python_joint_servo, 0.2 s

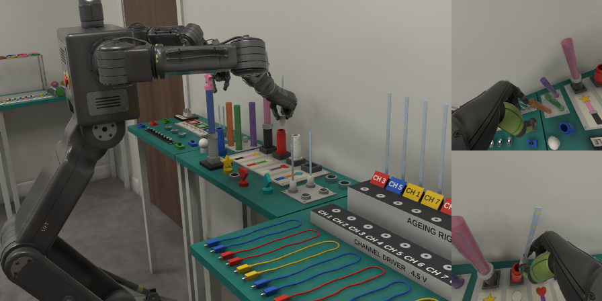R joints 90 18 -108 85 46 -51 117, 607 20 907, 13 45 -89, 96 -29 -1, 6, tips 15 32 124, 15 61 125, 7 45 62, -10 43 56, -22 41 51. L joints 88 56 -86 123 54 -92 88, 473 240 984, 0 0 -100, -92 -39 1, 20, tips 15 -22 124, 15 -72 125, 6 -43 74, -10 -40 66, -21 -39 59. Torso joints 412. Base. Camera -183 -1518 1352, 34 89 -31, 93 -37 -6
right.servo_j([1.575, 0.314, -1.890, 1.489, 0.799, -0.887, 2.042])
right.gripper.move(0.006)
right.move_thumb(0.015, 0.032, 0.124)
right.move_index(0.015, 0.061, 0.125)
right.move_middle(0.007, 0.045, 0.062)
right.move_ring(-0.010, 0.043, 0.056)
right.move_little(-0.022, 0.041, 0.051)
left.servo_j([1.538, 0.982, -1.493, 2.141, 0.939, -1.604, 1.529])
left.gripper.move(0.020)
left.move_thumb(0.015, -0.022, 0.124)
left.move_index(0.015, -0.072, 0.125)
left.move_middle(0.006, -0.043, 0.074)
left.move_ring(-0.010, -0.040, 0.066)
left.move_little(-0.021, -0.039, 0.059)
torso.move(0.412)
base.move(0.000, 0.000, 0.000)

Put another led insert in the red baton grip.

right.servo_j([1.541, 0.277, -1.887, 1.456, 0.763, -0.890, 2.066])
right.gripper.move(0.000)
right.move_thumb(0.017, 0.046, 0.120)
right.move_index(0.017, 0.049, 0.121)
right.move_ring(-0.010, 0.044, 0.055)
right.move_little(-0.021, 0.041, 0.051)
left.servo_j([1.539, 0.981, -1.492, 2.141, 0.940, -1.605, 1.529])
left.gripper.move(0.021)
left.move_thumb(0.015, -0.023, 0.124)
left.move_index(0.015, -0.071, 0.125)
left.move_middle(0.006, -0.044, 0.074)
